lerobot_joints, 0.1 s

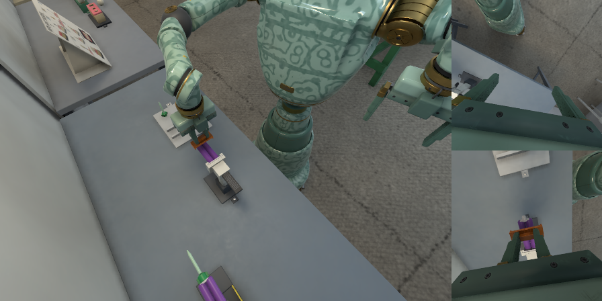R joints 90 16 -81 71 -136 118 121, 546 -81 203, -1 1 -100, -96 27 1, 27. L joints 157 70 -132 124 154 -117 87, 338 334 338, 0 0 -100, 0 100 0, 110. Torso joints 385. Base. Camera 773 239 736, -37 -36 -85, -61 79 -7
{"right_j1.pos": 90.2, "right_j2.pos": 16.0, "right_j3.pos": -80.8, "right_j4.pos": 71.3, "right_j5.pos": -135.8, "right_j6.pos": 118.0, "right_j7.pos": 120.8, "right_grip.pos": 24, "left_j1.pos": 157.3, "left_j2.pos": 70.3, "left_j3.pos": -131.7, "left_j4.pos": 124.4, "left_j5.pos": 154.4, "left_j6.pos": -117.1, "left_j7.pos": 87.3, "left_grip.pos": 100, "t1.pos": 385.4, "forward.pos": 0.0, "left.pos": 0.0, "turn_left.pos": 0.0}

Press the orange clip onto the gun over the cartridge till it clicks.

{"right_j1.pos": 90.5, "right_j2.pos": 7.5, "right_j3.pos": -81.3, "right_j4.pos": 61.5, "right_j5.pos": -136.6, "right_j6.pos": 116.1, "right_j7.pos": 121.1, "right_grip.pos": 0, "left_j1.pos": 157.3, "left_j2.pos": 70.3, "left_j3.pos": -131.7, "left_j4.pos": 124.4, "left_j5.pos": 154.5, "left_j6.pos": -117.1, "left_j7.pos": 87.3, "left_grip.pos": 100, "t1.pos": 385.4, "forward.pos": 0.0, "left.pos": 0.2, "turn_left.pos": 0.0}
